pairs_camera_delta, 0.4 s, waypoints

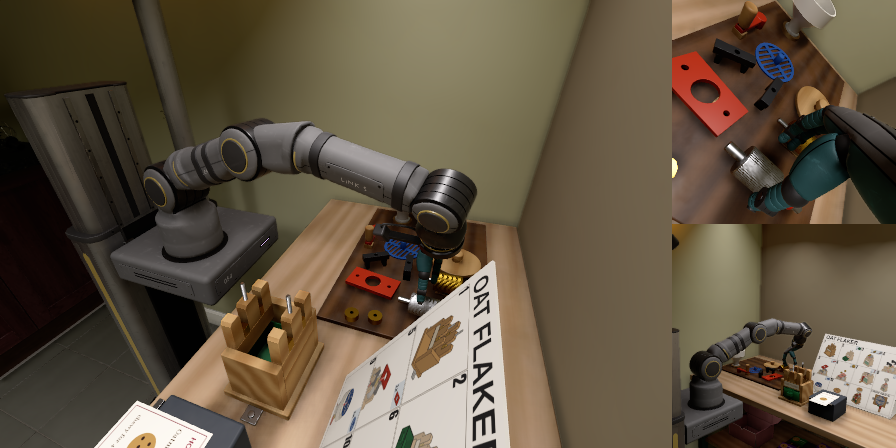R 158 110 553, -5 93 37, 44 -32 84, 59, tips 13 3 105, 18 74 106, 3 75 105. Base. Camera 453, -2 -86 -51

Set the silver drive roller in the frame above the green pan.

position x=+1 y=+7 z=+0 rotation rx=-0.1 ry=+0.1 rz=-0.3 grip=-7 thumb thumb_x=+0 thumb_y=+4 thumb_z=+0 index index_x=+0 index_y=-1 index_z=+0 middle middle_x=+0 middle_y=+0 middle_z=+0 | base forward=+0 left=+0 turn_left=+0.0
